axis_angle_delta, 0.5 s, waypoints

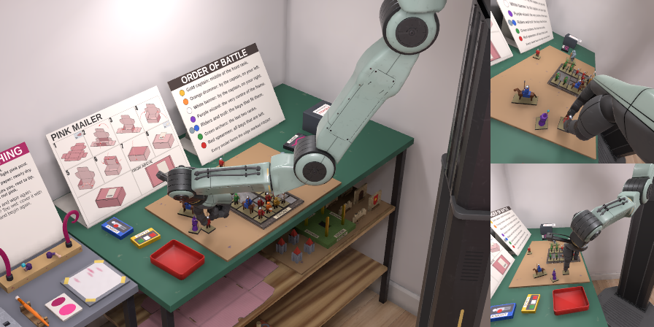R 556 -133 83, 12 -17 -98, -68 -73 4, 0, tips 19 42 148, 21 70 150, 8 52 81, -13 49 72. Base. Camera 287 1518 1370, 8 -83 -55, -100 -9 -1

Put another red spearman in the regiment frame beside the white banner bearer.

position: -2.6 -2.3 5.4; rotation: -0.01 -0.01 1.00 19.9; gripper: 0.1; thumb: 0.1 0.8 -0.3; index: 0.1 -0.8 -0.3; middle: 0.0 0.1 -0.5; ring: 0.0 0.2 -0.5
base: 0.0 0.0 0.0
